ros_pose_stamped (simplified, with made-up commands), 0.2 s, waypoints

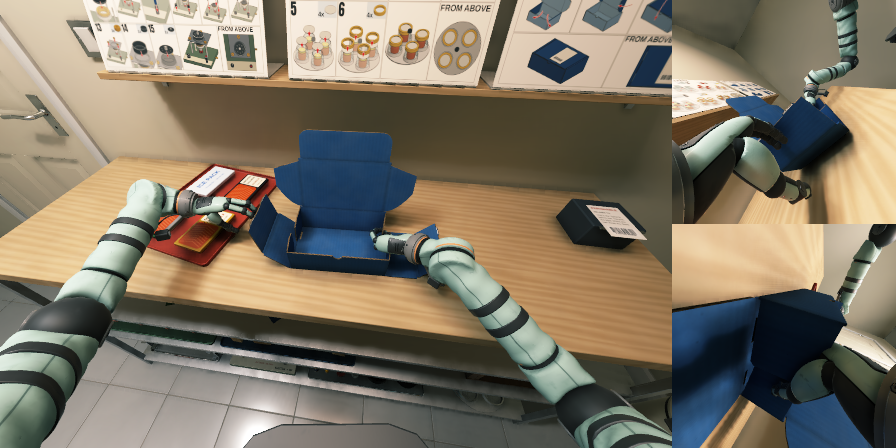R 558 -123 48, 89 -2 -46, 2 100 0, 0, tips 11 34 104, 22 45 106, 3 44 105. L 570 227 77, 5 -60 -80, -7 80 -60, 59, tips 12 -4 105, 17 -75 105, 4 -76 105. Base. Head 0 39. Camera 141 0 513, 70 -1 -71, -1 -100 0
right_pose: {position: {x: 0.5584, y: -0.1226, z: 0.0479}, orientation: {x: 0.010, y: 0.855, z: -0.005, w: 0.518}}
right_gripper: {position: 0.0000}
right_thumb: {thumb_x: 0.0106, thumb_y: 0.0345, thumb_z: 0.1044}
right_index: {index_x: 0.0224, index_y: 0.0448, index_z: 0.1057}
right_middle: {middle_x: 0.0029, middle_y: 0.0441, middle_z: 0.1048}
left_pose: {position: {x: 0.5703, y: 0.2271, z: 0.0773}, orientation: {x: -0.041, y: 0.947, z: -0.317, w: 0.013}}
left_gripper: {position: 0.0590}
left_thumb: {thumb_x: 0.0124, thumb_y: -0.0042, thumb_z: 0.1045}
left_index: {index_x: 0.0175, index_y: -0.0753, index_z: 0.1053}
left_middle: {middle_x: 0.0036, middle_y: -0.0763, middle_z: 0.1050}
base: {forward: 0.0000, left: 0.0000, turn_left: 0.000}
head: {pan: -0.007, tilt: 0.673}

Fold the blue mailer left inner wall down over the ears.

right_pose: {position: {x: 0.5606, y: -0.1239, z: 0.0400}, orientation: {x: 0.006, y: 0.851, z: -0.006, w: 0.525}}
right_thumb: {thumb_x: 0.0160, thumb_y: 0.0590, thumb_z: 0.0932}
right_index: {index_x: 0.0159, index_y: 0.0294, index_z: 0.0985}
right_middle: {middle_x: 0.0044, middle_y: 0.0364, middle_z: 0.1007}
left_pose: {position: {x: 0.5731, y: 0.2125, z: 0.0789}, orientation: {x: -0.049, y: 0.947, z: -0.316, w: 0.016}}
left_gripper: {position: 0.0497}
left_thumb: {thumb_x: 0.0129, thumb_y: -0.0126, thumb_z: 0.1045}
left_index: {index_x: 0.0175, index_y: -0.0686, index_z: 0.1053}
left_middle: {middle_x: 0.0036, middle_y: -0.0733, middle_z: 0.1050}
base: {forward: 0.0000, left: 0.0002, turn_left: 0.000}
head: {pan: -0.007, tilt: 0.674}
